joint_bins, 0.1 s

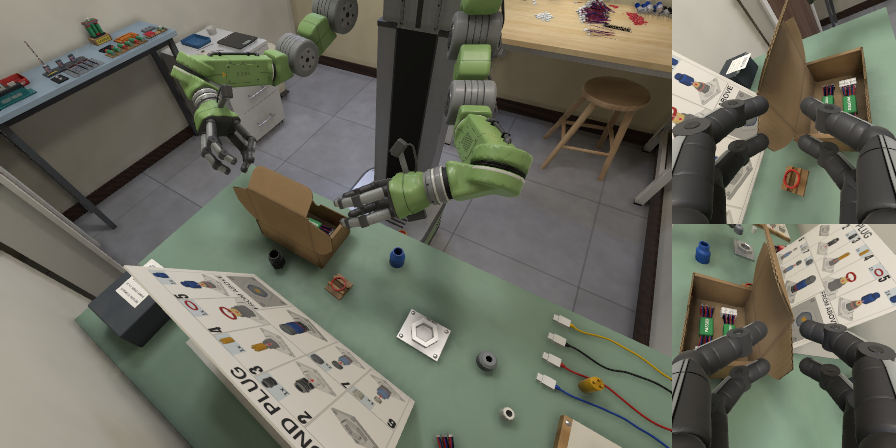R joints 12 0 56 54 94 -103 23, 638 -91 194, 42 81 -41, 84 -18 51, 26, tips 18 -21 147, 18 21 146, -18 21 146, -18 -21 146. L joints 23 8 43 59 106 -118 26, 620 181 185, 40 -82 -41, -85 -16 -51, 25, tips 19 21 147, 18 -21 146, -18 -21 147, -18 21 146. Torso joints 653. Base. Camera 919 396 626, -46 -39 -80, -55 83 -8

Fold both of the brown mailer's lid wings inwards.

129 131 129 122 125 126 140 52 128 128 128 128 128 128 128 128 128 128 128 128 128 131 128 122 123 128 139 52 128 128 128 128 128 128 128 128 128 128 128 128 128 128 128 128
